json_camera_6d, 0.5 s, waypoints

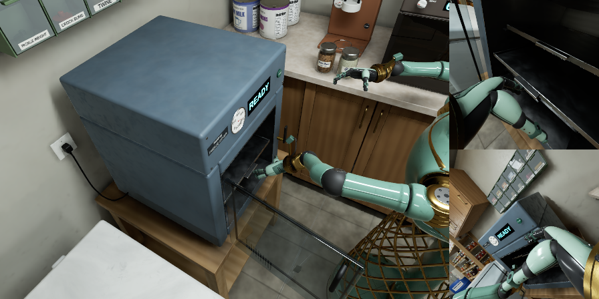R 424 -220 1032, -56 65 -51, -82 -39 41, 81, tips 13 -10 103, 18 89 104, 3 90 105. L 156 59 1167, -20 -11 97, 80 -59 9, 81, tips 13 10 103, 18 -89 104, 3 -89 105. Camera 1760, -7 -68 -73
{"right": {"position": [0.424, -0.220, 1.032], "rotation": [-0.073, -0.653, -0.754, -0.824, -0.387, 0.414], "gripper": 0.081, "thumb": [0.013, -0.010, 0.103], "index": [0.018, 0.089, 0.104], "middle": [0.003, 0.090, 0.105]}, "left": {"position": [0.156, 0.059, 1.167], "rotation": [-0.566, -0.798, -0.208, 0.800, -0.592, 0.093], "gripper": 0.081, "thumb": [0.013, 0.010, 0.103], "index": [0.018, -0.089, 0.104], "middle": [0.003, -0.089, 0.105]}}

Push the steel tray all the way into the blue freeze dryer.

{"right": {"position": [0.424, -0.220, 1.032], "rotation": [-0.072, -0.652, -0.755, -0.824, -0.387, 0.413], "gripper": 0.081, "thumb": [0.013, -0.010, 0.103], "index": [0.018, 0.089, 0.104], "middle": [0.003, 0.090, 0.105]}, "left": {"position": [0.111, 0.043, 1.188], "rotation": [-0.493, -0.831, -0.256, 0.849, -0.525, 0.069], "gripper": 0.081, "thumb": [0.013, 0.010, 0.103], "index": [0.019, -0.090, 0.104], "middle": [0.003, -0.089, 0.105]}}
